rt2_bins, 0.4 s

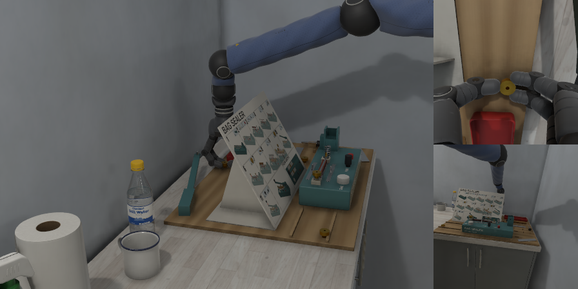R 1031 -261 24, 0 0 -100, 97 24 0, 13, tips 0 -19 158, 15 16 160, -15 17 160. Base. Camera 118 1112 657, 54 -78 -32, -83 -56 -3

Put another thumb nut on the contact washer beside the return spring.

0 119 91 176 128 127 130 255 128 127 128 128 128 128 128 129 128 128 128 128
